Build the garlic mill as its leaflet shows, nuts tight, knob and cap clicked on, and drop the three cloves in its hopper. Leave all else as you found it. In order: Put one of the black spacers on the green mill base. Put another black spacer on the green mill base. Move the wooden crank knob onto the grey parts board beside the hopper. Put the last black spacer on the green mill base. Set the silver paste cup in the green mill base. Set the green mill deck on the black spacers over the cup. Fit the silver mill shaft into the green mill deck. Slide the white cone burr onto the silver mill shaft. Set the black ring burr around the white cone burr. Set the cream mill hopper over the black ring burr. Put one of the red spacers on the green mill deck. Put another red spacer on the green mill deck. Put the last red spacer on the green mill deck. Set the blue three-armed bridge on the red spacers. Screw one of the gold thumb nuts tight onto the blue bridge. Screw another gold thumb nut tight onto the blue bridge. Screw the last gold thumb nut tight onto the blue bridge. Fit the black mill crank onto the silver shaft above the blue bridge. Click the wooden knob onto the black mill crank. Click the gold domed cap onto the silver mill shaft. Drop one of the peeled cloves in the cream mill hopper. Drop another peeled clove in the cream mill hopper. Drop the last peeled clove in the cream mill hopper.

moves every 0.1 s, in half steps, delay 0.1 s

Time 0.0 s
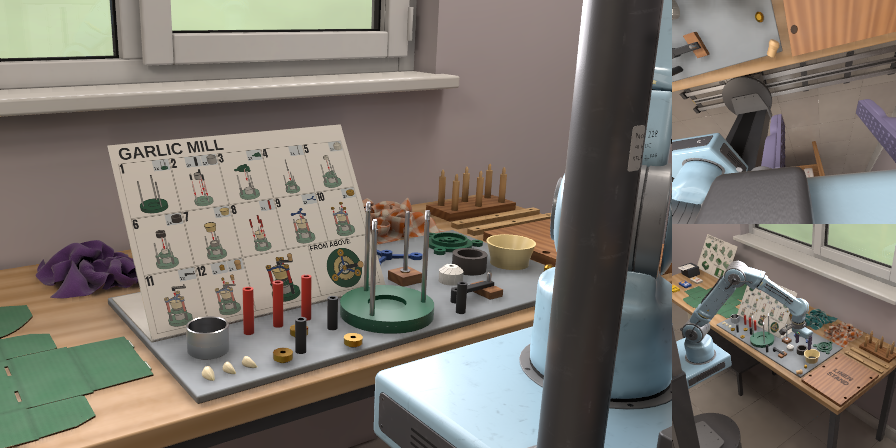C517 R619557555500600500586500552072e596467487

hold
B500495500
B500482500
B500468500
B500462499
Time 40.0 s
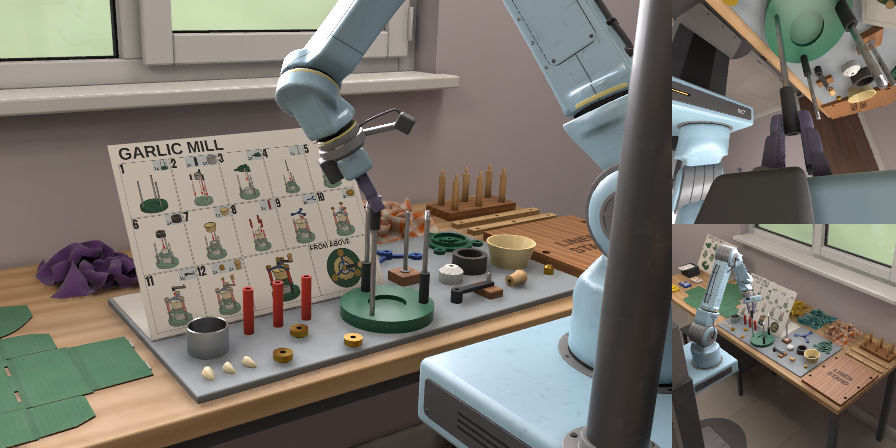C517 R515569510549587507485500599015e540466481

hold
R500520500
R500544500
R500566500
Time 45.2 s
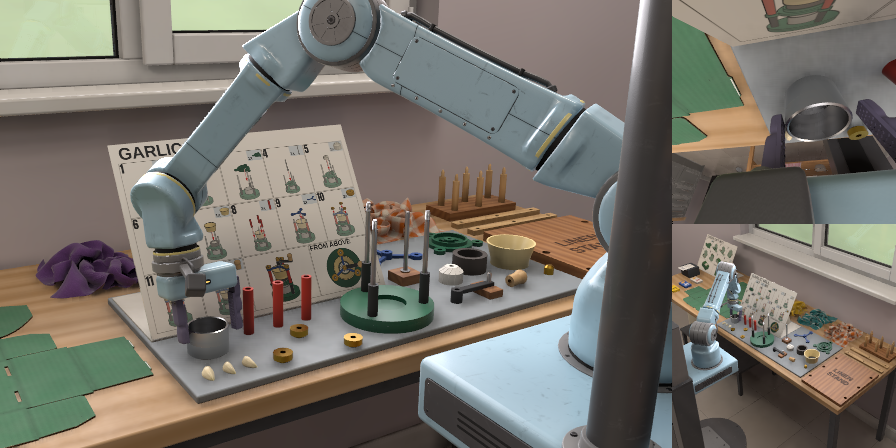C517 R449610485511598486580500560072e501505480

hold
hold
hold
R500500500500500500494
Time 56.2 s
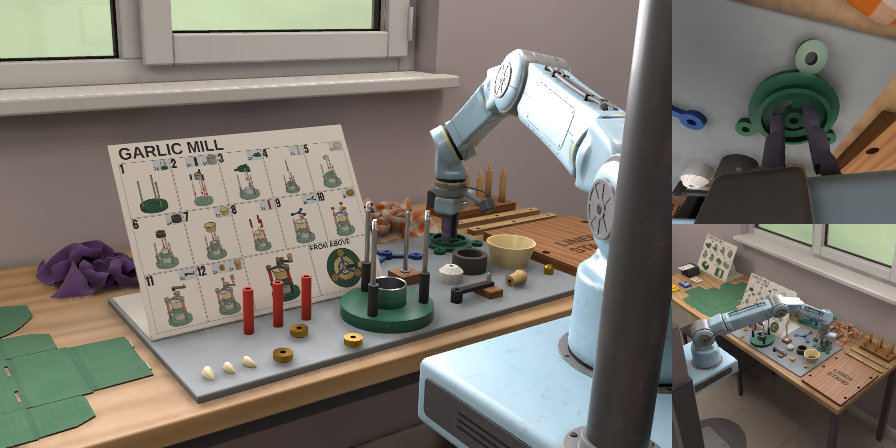C517 R557614610500600500556500583020e574528539

hold
R500478500
R500452498
R499420496
R496402491
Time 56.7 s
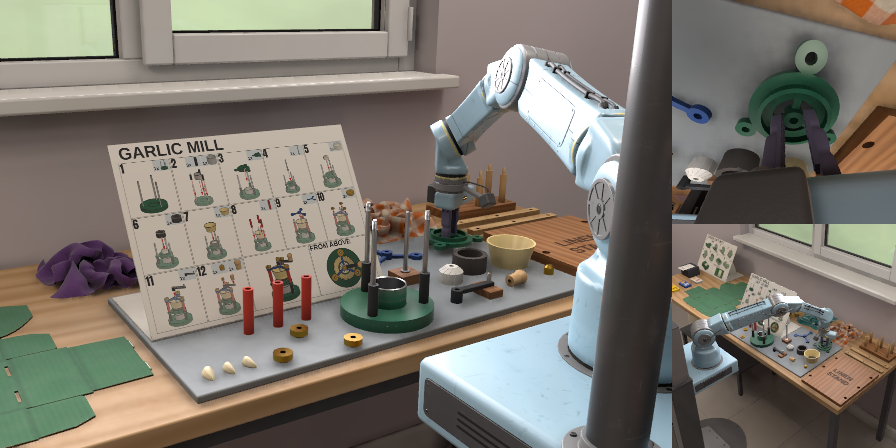C517 R557610610500600500556500583020e574525538

R488400472
R477412450
R468434427
R462454412
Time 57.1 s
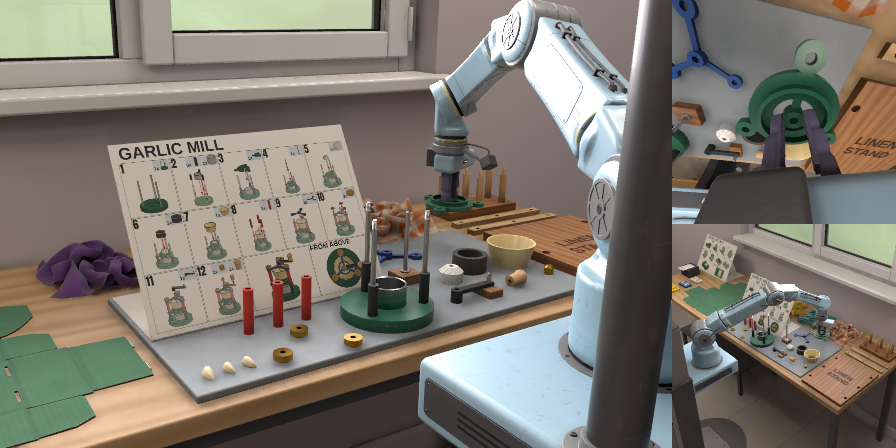C517 R555590604500600500557500582020e574506532

R458464405e495416448
R458466403
R458470405
R456470401
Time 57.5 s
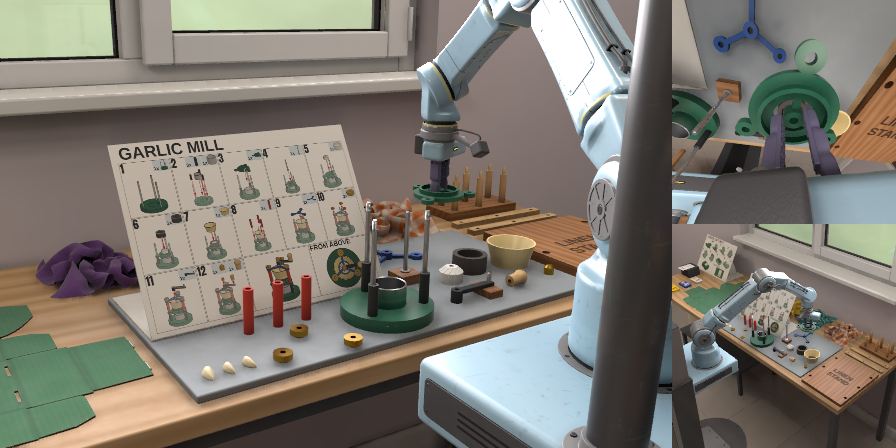C517 R546581584500600501557500582020e573488520

R458470401
R458470405
R459470407
R456468401
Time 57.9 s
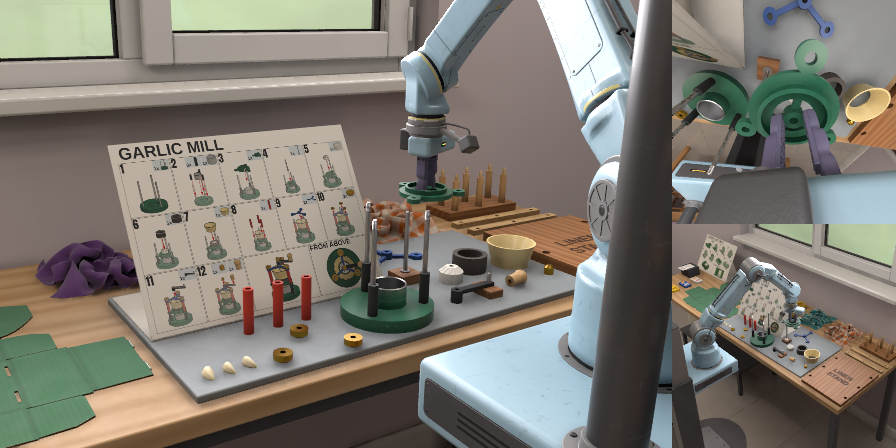C517 R537575563500600500557500582020e569474507

R458470405
R461472406
R458470405
R459470407
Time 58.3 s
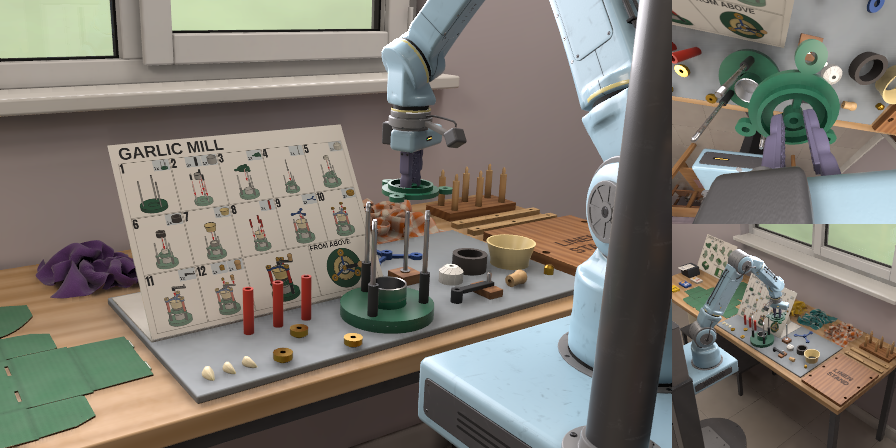C517 R528569542500600500557500582020e565464493

R466478419
R474490436
R484508463500502500500
R490522484
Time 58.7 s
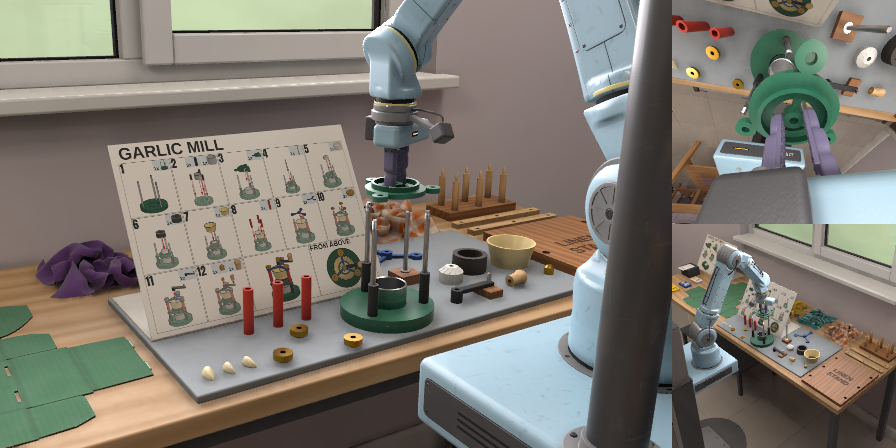C517 R520565524500600500557500582020e563459482

R497518497
hold
hold
hold
